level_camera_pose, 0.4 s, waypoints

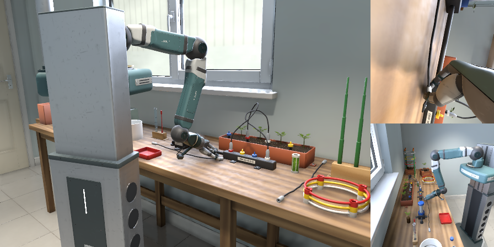R 141 444 1235, 77 62 -15, 19 -1 98, 2, tips 15 35 124, 16 60 125, 6 44 72. Base. Camera 459, -1 22 98, 100 2 0
R535611559577562485519499598002t500500500i500500500m500500500 B500500500

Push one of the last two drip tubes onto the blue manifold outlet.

R533599554572567484528492596000t502509497i501492498m500500496
